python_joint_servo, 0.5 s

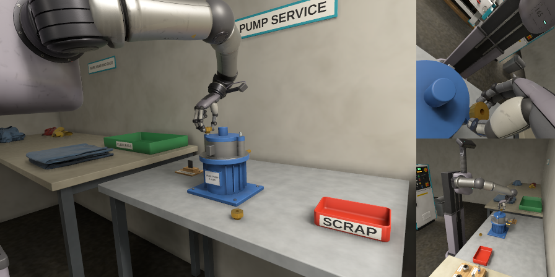R joints 99 22 62 63 138 95 50, 488 -81 203, 1 1 -100, -95 31 0, 22, tips 13 22 104, 20 57 105, 5 57 105, -8 35 49. Torso joints 823. Base. Camera -114 -596 292, 75 64 -15, 64 -76 -5
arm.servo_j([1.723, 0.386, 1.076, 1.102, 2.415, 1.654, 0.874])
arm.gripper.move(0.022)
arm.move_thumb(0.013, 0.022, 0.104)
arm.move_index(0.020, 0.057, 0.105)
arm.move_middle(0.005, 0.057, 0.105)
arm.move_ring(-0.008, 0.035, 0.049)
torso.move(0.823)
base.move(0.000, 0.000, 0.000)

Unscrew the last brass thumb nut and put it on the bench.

arm.servo_j([1.849, 0.201, 0.957, 1.325, 1.949, 1.770, -0.088])
arm.gripper.move(0.007)
arm.move_thumb(0.014, 0.045, 0.096)
arm.move_index(0.019, 0.046, 0.102)
arm.move_middle(0.004, 0.046, 0.101)
arm.move_ring(-0.008, 0.036, 0.047)
